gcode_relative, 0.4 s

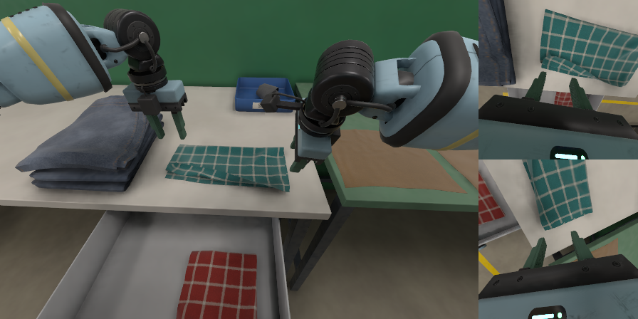R 555 -127 942, 35 3 -93, 93 -14 35, 49. L 623 166 958, 4 -7 -100, -12 -99 7, 46. Base. Head 0 42. Camera 225 0 1229, 74 0 -67, 0 -100 0

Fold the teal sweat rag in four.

T1 G91 G1 X-7.0 Y6.0 Z-12.2 A-2.2 B-4.0 C0.0 S45.3
T2 G91 G1 X3.1 Y-2.3 Z-10.6 A1.6 B1.3 C-15.9 S43.5
